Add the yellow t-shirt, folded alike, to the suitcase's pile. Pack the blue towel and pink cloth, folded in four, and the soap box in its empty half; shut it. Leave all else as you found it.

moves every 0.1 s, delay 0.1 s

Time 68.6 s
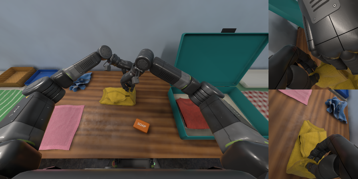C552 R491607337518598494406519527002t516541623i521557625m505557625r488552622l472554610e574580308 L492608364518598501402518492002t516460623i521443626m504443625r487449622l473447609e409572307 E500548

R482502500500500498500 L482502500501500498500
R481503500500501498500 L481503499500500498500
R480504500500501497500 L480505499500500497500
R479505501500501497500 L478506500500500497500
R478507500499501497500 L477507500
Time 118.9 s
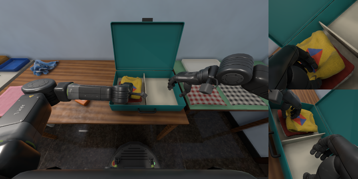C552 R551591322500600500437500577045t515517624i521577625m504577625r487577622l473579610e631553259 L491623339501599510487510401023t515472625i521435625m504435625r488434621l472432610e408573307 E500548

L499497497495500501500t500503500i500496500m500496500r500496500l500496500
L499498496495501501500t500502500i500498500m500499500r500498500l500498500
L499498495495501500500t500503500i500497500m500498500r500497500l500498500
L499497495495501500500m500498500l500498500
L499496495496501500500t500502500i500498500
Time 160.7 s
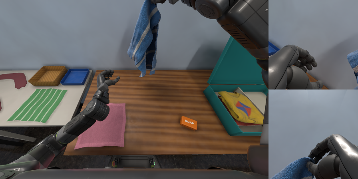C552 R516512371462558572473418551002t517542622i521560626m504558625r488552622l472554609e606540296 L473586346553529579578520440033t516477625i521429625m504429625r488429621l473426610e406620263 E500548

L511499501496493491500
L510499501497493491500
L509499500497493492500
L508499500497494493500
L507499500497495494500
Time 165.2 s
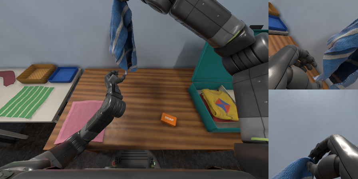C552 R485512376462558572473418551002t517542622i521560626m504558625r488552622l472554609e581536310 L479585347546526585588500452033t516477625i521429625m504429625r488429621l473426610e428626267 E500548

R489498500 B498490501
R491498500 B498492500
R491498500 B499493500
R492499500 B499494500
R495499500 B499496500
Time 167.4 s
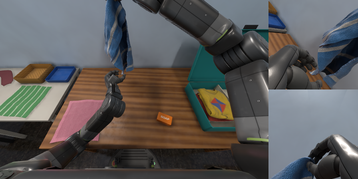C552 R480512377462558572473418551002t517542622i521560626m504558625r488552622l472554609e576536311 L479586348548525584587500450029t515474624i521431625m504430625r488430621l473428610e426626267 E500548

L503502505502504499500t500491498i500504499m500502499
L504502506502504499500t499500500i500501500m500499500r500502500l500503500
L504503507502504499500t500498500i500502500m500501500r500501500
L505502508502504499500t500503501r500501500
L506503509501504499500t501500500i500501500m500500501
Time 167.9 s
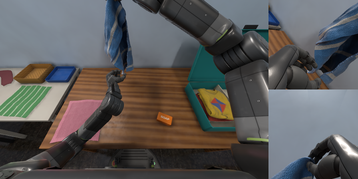C552 R480512377462558572473418551002t517542622i521560626m504558625r488552622l472554609e576536311 L481587351554522581583500445023t515471624i521434625m504431625r488432621l473431610e423625266 E500548

L507502510501503499500t501494499i500503499m500501500
L507503511t500501500i500499500m500499500
L508502511m500502500
L509502511i500498501m500502500
L509502511
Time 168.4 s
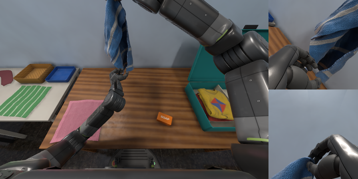C552 R480512377462558572473418551002t517542622i521560626m504558625r488552622l472554609e576536311 L485589357556521580582500442024t515472624i521433625m504432625r488433621l473431610e425624269 E500548

L509502511
L508502510
L508502510
L507502509
L506501508
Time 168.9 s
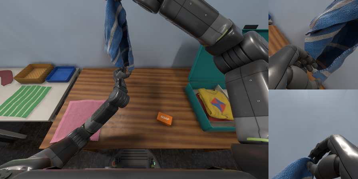C552 R480512377462558572473418551002t517542622i521560626m504558625r488552622l472554609e576536311 L489590362556521580582500442024t515472624i521433626m504433625r488433621l473431610e429624272 E500548

L505500506
hold
hold
L500499499
hold
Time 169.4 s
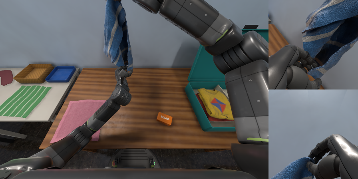C552 R480512377462558572473418551002t517542622i521560626m504558625r488552622l472554609e576536311 L490591364556521580582500442024t515472624i521433626m504433625r488433621l473431610e430623273 E500548

hold
hold
hold
L501499499
hold
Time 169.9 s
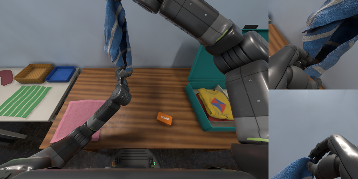C552 R480512377462558572473418551002t517542622i521560626m504558625r488552622l472554609e576536311 L491591364556521580582500442024t515472624i521433626m504433625r488433621l473431610e430623273 E500548

hold
hold
hold
hold
hold
hold
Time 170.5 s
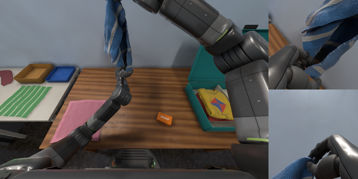C552 R480512377462558572473418551002t517542622i521560626m504558625r488552622l472554609e576536311 L491591364556521580582500442024t515472624i521433626m504433625r488433621l473431610e430623273 E500548

hold
Li500503500m500501500r500501500l500502500
Lt500499500i500502499r500506500l500506500
Lt500494499i500504499m500502500
Lt500499500i500501500r500501500l500500499
Lt500497500i500502500r500503500l500502500
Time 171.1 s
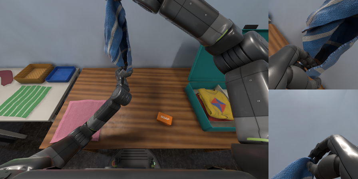C552 R480512377462558572473418551002t517542622i521560626m504558625r488552622l472554609e576536311 L491591364556521580582500442018t515469624i521437625m504435625r488437621l472435609e430623273 E500548

Lt500503501i500499500r500498500l500498500
Lt500499500i500501500m500501500r500501500l500502500
Lt500501500i500500501r500499500l500499500
L499499500t500498500i500501500r500503500l500503500
Lt501492498i500503499m500502499r500503500l500503500
Lt500501500i500501500m499500500r499500500l501500500
Lt500497499i500503499m500501500r500503500l500503500
Lt499501502i500501501m500502501r500499500l500499500
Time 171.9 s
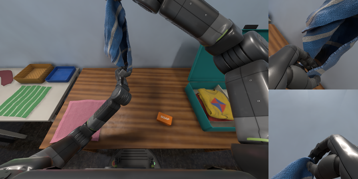C552 R480512377462558572473418551002t517542622i521560626m504558625r488552622l472554609e576536311 L490591364556521580582500442014t516467623i521439625m504437625r487439621l473438609e430623273 E500548

Lt500499500i500501500m501500500r500502500l500502500
Lt500502501i500499500m500501500r500498500l500498500
Lt500501500m500502500r500499500
Lt500498500i500502500m500504500r500501500l500501500
L499498499t500497499i500501500m500500499r500504500l500504500
Lt499500500i500500501m500501500r500501500l500501500
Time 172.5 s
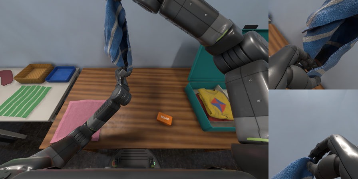C552 R480512377462558572473418551002t517542622i521560626m504558625r488552622l472554609e576536311 L490591364556521580582500442009t515465624i521441625m504440625r487442622l472440609e430623273 E500548

Lt500499500i500501500r500503500l500502500
Lt501493499i500504499m500503500r500503500l500503500
Lt500501500i500501500m500499500r500499500l501500500
Lt500498499i500503499m500501499r500503500l500503500
L500499500t500493498i500505499m500502499l500503500
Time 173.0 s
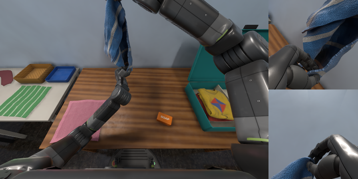C552 R480512377462558572473418551002t517542622i521560626m504558625r488552622l472554609e576536311 L490590364556521580582500442005t515463623i521444625m504441624r487445622l472443610e430623273 E500548

Lt501486496i499508498m500504499
Lt501489496
Lt501490496m500503499r500501500l500501500
L499499499t501490496i500508497r500502500l500502500
hold
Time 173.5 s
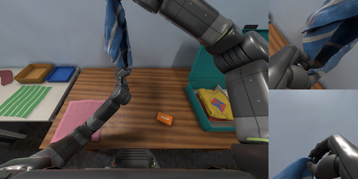C552 R480512377462558572473418551002t517542622i521560626m504558625r488552622l472554609e576536311 L490591365556521580582500442000t515459623i521444625m504444624r487448622l472446610e430623273 E500548

hold
hold
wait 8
R502500500 L497498498501501501500
R505502501499500499500 L494496497501502502500
R507504502 L492495496502502503500
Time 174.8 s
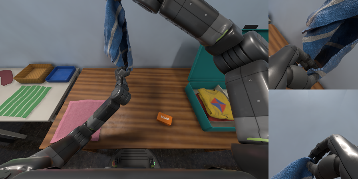C552 R480512377462558572473418551002t517542622i521560626m504558625r488552622l472554609e576536311 L489590364557521580581501442000t515459623i521444625m504445624r487449622l472447609e428623273 E500548

R507504502498500499500 L491494496502502503500
R507505502 L491495496502502503500
R508505502498500499500 L490495496502503503500
R508506502498500499500 L490494496502503503500
R509506502498500499500 L489493496503503503500
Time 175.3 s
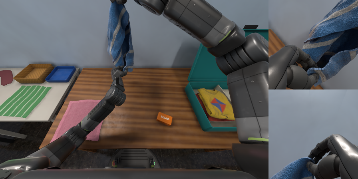C552 R484515379463560571472420553002t517542622i521560626m504558625r488552622l472554609e579537310 L485588363559521578579507439000t515459623i521444625m504445624r487449622l472447609e421622272 E500548

R509507502498500499500 L488493495503503504500
R509507502498500499500 L487493495503503504500
R509507502498500499500 L487492496503503504500m500502500
R510507503498500499500 L487492496503503504500
R511507503498500499500 L487492496503503504500
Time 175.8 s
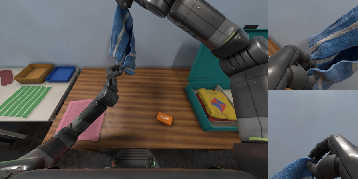C552 R489519381464564568470423557002t517542622i521559626m504558625r488552622l472554609e583539310 L478585361562522576575515435000t515459623i521444625m504445624r487449622l472447609e412619270 E500548

R511508503497500499500 L487491495503504505500t501489496
R511509502497500498500 L487490495503504505500
R511509502498500498500 L486489495504504505500
R511509502498500498500 L486490496504504505500i499508497m500502499
R511509502497500499500 L486490496504504505500
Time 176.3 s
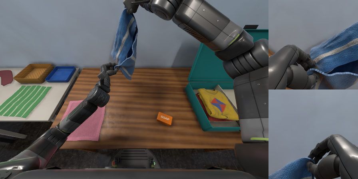C552 R494524382466567566469426559002t517542623i521559626m504558625r488552622l472554609e586540308 L473581359564522573569524432000t516459623i521444625m504445624r487449622l472447609e400614268 E500548

R512509502497500499500e509500496 L486489496504504505500
R512510502497500499500e509501496 L486488496504504506500
R512510501497500498500e509502496 L487488496504504506500
R511511501e508503497 L488487496504505506500e470471499
R511511501497500498500 L488487497504505506500e465461501
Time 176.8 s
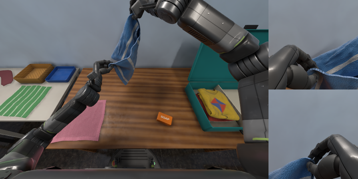C552 R500530384468572562467430563002t517541623i521559626m504558625r488552622l472554609e590541306 L466576358568524570561535429000t515459623i521444625m504446624r487449622l472447609e389605266 E500548

R512511501 L487487497504505506500e464456500
R512511501497500499500 L487488497504505506500e470460498
R512513500497500499500 L488487497504505507500e474464496
R511512500497500498500 L489485497504505507500e479467495
R511512500497500498500 L490485497505505507500e483470493
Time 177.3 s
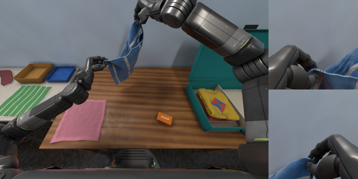C552 R505536384469575558465434567002t517541623i521559626m504558625r488552622l472554609e595543304 L459570357570527566551546427000t516459623i521444625m504446624r487449622l472447609e374586265 E500548

R510512499497500498500 L491485498505505507500e485473493
R511512499 L492485498505505507500e487475493
R510513498498500499500t499507498i499492497m500497499r500502500l500502500 L493484498504505507500e489477494
R509513497498500499500t498498501i500498499m500501500r500506500l500506500 L494484498504505507500e490477494
R508513497497500498500t498490501i500503499m500505500r500508500l500508500 L495483499505506507500e492479495
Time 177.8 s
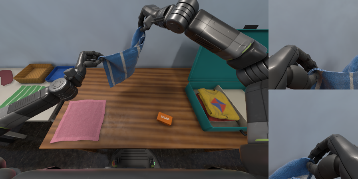C552 R510543384471578555464438569004t517540623i521559626m504558625r488555622l472557609e598545303 L455564356572530562539557427000t516459623i521444625m504446624r487449622l472447609e368574262 E500548

R508513496497500498500t498493501i500501499m500503500 L496483499505506507500e494480496
R508513496t499489501i500507500m500507501r500509500l500508500 L498483499505506507500e494480497
R509512495498500499500t499496500i500503500m500502500r500504500l500504500 L499483499505505507500e495481498
R510512495497500499500t500493500i500507500m500507500r500508500l500508500 L500483499505505507500e496482499
R511511495497501500500t500498500i500502500m500502500r500502500l500502500 L500482499505505507500e497483499
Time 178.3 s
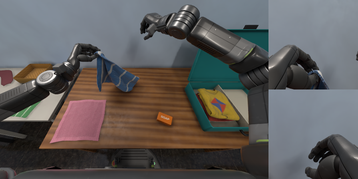C552 R513550382473581552462442572022t515528624i521565625m504565625r487566622l472567609e601547301 L454556356574534558525567430000t516459623i521444625m504446624r487449622l472447609e366565261 E500548

R513511492497502502500t500494500i500506500m500506500r500506500l500506500 L500482500505505507500e498484500
R515510490497503504500t500498500i500502500m500502500r500502500l500502500 L500482501505505507500e498483501
R518509487497504506500t500496500i500504500m500504500r500504500l500505500 L501482501504505507500e499483502
R520510485497505508500l500503500 L502482501504505507500e499484502
R522508482497507511500t500497500i500503500m500503500r500503500l500503500 L502481502505506507500e500484503
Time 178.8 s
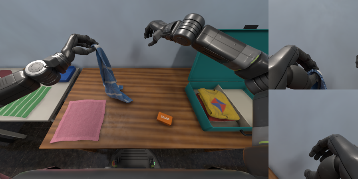C552 R521555378470582549471443576033t515523624i521571625m504571625r487572622l472574609e608551295 L454548357575538554511574433000t516459623i521444625m504446624r487449622l472447609e365557261 E500548

R522510480496508513500t500497500i500502500r500502500l500502500 L502482502505506507500e500485503
R521509479496509514500i500502500m500502500r500502500 L502481503505505506500e502485506
R519509479496509514500i500502500l500501500 L502480503504505506500e501485504
R516510479496509514500 L502481504504505507500
R514509479496509515500 L503480504505505507500
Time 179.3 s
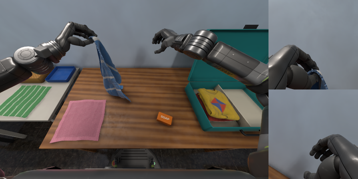C552 R529560368459576550495444582039t515520624i521574625m504574625r487574622l472576609e617558286 L455540359575542550496579439000t516459623i521444625m504447624r487449622l472447609e365550264 E500548

R510512480496509514500 L503482504505504506500
R507511482496509513500 L503481504504504506500
R504511483496508513500 L504480505504505506500
R502512484496508512500e502508494 L504481505504505506500e505491510
R501513485496508512500e502512494 L504483506504504506500e505495511
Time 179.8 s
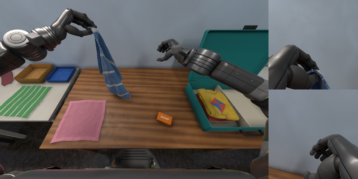C552 R532566360450569552520451585039t515520624i521574625m504574625r487574622l472576609e620565280 L456532362575547548483582446000t516459623i521444625m504447624r487449622l472447609e367544268 E500548

R500513486496507512500 L504482505504504506500
R500513486496507512500 L504481505504504505500
R499513486496507511500 L505482505504504505500e506498514
R499513487497507511500e499510499 L506483505504504505500e507501514
R498514488496507511500i500499500e497514498 L506483505504504505500e508501515
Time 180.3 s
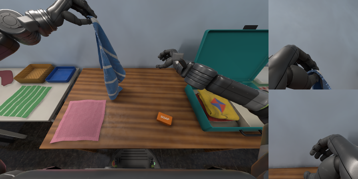C552 R531572354443562554539462584039t515520624i521574625m504574625r487574622l472576609e620571278 L458523364573550546472584453000t516459623i521444625m504447624r487449622l472447609e370542273 E500548

R498513488497507511500e496514497 L506483506503504505500e508498514
R497513488496507511500 L506484505503503505500
R497514488497507511500 L506486505503503505500
R497513489497507510500t500501500r500499500 L506485504504503504500
R496513490497506510500m500499500 L506485505503503504500
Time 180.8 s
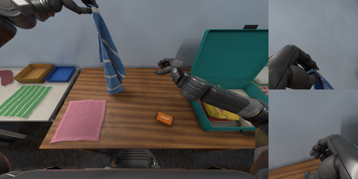C552 R530578349439555558553474581039t515520624i521573625m504574625r487574622l472576609e618579277 L461518367572554544463583458000t516459623i521444625m504447624r487449622l472447609e374540280 E500548

R496512490496506510500i500501500m499500500l500499500 L507486505503503504500
R495511491497505509500i500499500m500499500 L507486504503503504500
R495511491497506508500i500501500 L507487503503503504500
R495511492497505508500t501504500i500498500m500499500 L505487504502503503500
R495510491497505508500t500501500i500499500m500499500r500499500 L506488504502502503500
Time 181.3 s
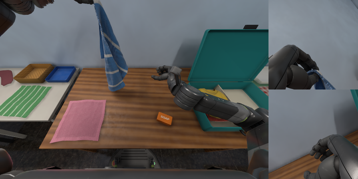C552 R528584345437549561564487576037t515521624i521574625m504573625r487574622l472575609e614586277 L464512370570556543456582464000t516459623i521444625m504447623r487449622l472447609e379538285 E500548

R495509492498505508500t500503500i500498500m500499500 L506489503502502503500
R494509492498505507500t500499500i500501500l500499500 L506490502502502503500
R494508493498504506500i500499500 L505490503502502502500
R495507494498503506500e493508501 L505491502502502502500
R497504496499502504500i500499500 L503494501
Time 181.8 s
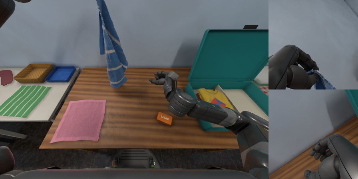C552 R525588342437543564570498571035t515522624i521572625m504572625r487573622l472574609e610593277 L466507372569558542451581468000t516459623i521444625m504447623r487449622l472447609e383535289 E500548

R499501498
hold
L500498498
hold
hold
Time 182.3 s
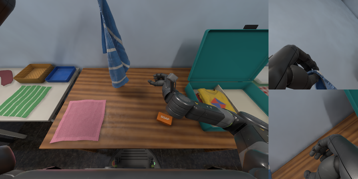C552 R524589342436542565571500570035t515522624i521571625m504572625r487573622l472574609e610593277 L467507372569558542450581469000t516459623i521444625m504447623r487449622l472447609e383535290 E500548

hold
hold
hold
hold
hold
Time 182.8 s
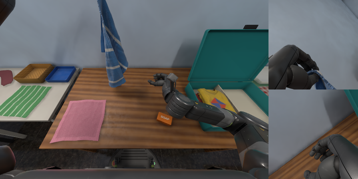C552 R524589342436542565571500570035t515522624i521571625m504572625r487573622l472574609e610593277 L467507372569558542450581469000t516459623i521444625m504447623r487449622l472447609e383535290 E500548

hold
hold
hold
hold
hold
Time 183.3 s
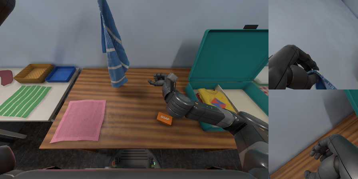C552 R524589342436542565571500570035t515522624i521571625m504572625r487573622l472574609e610593277 L467507372569558542450581469000t516459623i521444625m504447623r487449622l472447609e383535290 E500548

hold
hold
hold
hold
hold
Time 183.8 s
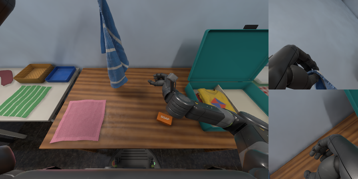C552 R524589342436542565571500570035t515522624i521571625m504572625r487573622l472574609e610593277 L467507372569558542450581469000t516459623i521444625m504447623r487449622l472447609e383535290 E500548

hold
hold
hold
hold
hold
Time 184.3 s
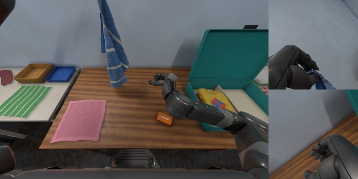C552 R524589342436542565571500570035t515522624i521571625m504572625r487573622l472574609e610593277 L467507372569558542450581469000t516459623i521444625m504447623r487449622l472447609e383535290 E500548

hold
hold
hold
hold
hold
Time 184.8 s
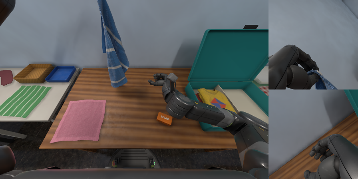C552 R524589342436542565571500570035t515522624i521571625m504572625r487573622l472574609e610593277 L467507372569558542450581469000t516459623i521444625m504447623r487449622l472447609e383535290 E500548

hold
hold
hold
hold
hold
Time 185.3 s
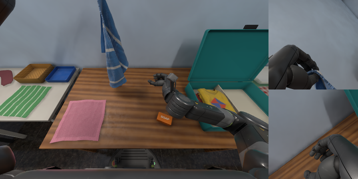C552 R524589342436542565571500570035t515522624i521571625m504572625r487573622l472574609e610593277 L467507372569558542450581469000t516459623i521444625m504447623r487449622l472447609e383535290 E500548

hold
hold
hold
hold
hold
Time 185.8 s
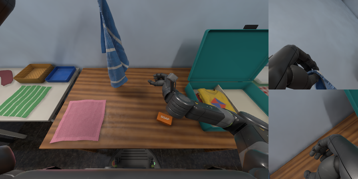C552 R524589342436542565571500570035t515522624i521571625m504572625r487573622l472574609e610593277 L467507372569558542450581469000t516459623i521444625m504447623r487449622l472447609e383535290 E500548

hold
hold
hold
hold
hold
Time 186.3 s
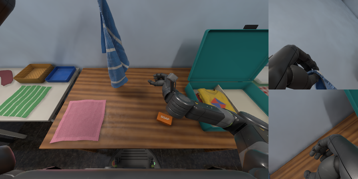C552 R524589342436542565571500570035t515522624i521571625m504572625r487573622l472574609e610593277 L467507372569558542450581469000t516459623i521444625m504447623r487449622l472447609e383535290 E500548

hold
hold
hold
hold
hold
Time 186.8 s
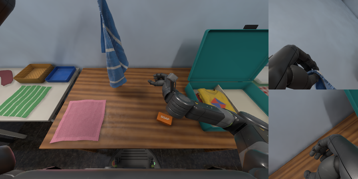C552 R524589342436542565571500570035t515522624i521571625m504572625r487573622l472574609e610593277 L467507372569558542450581469000t516459623i521444625m504447623r487449622l472447609e383535290 E500548

hold
hold
hold
hold
hold
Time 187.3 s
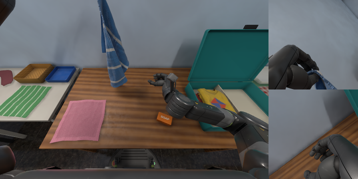C552 R524589342436542565571500570035t515522624i521571625m504572625r487573622l472574609e610593277 L467507372569558542450581469000t516459623i521444625m504447623r487449622l472447609e383535290 E500548

hold
hold
hold
hold
hold
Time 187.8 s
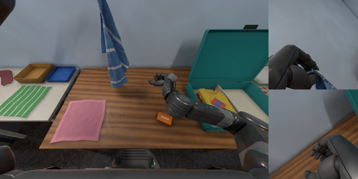C552 R524589342436542565571500570035t515522624i521571625m504572625r487573622l472574609e610593277 L467507372569558542450581469000t516459623i521444625m504447623r487449622l472447609e383535290 E500548

hold
hold
hold
hold
hold
Le501505503
